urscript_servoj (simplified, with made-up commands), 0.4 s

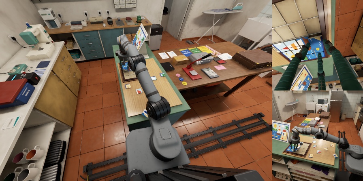R joints 0 -15 59 32 -28 86 -43, 783 137 64, 29 3 -96, -54 83 -14, 57. Torso joints 700. Base. Head -10 52. Camera 14 156 647, 60 -11 -79, -18 -98 0
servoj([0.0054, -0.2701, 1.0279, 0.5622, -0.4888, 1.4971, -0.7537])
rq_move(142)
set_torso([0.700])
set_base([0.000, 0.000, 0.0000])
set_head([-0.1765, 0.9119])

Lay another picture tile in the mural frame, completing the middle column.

servoj([0.0146, -0.2867, 1.0321, 0.5779, -0.4875, 1.4714, -0.7359])
rq_move(152)
set_base([0.000, 0.000, 0.0001])
set_head([-0.1777, 0.9116])
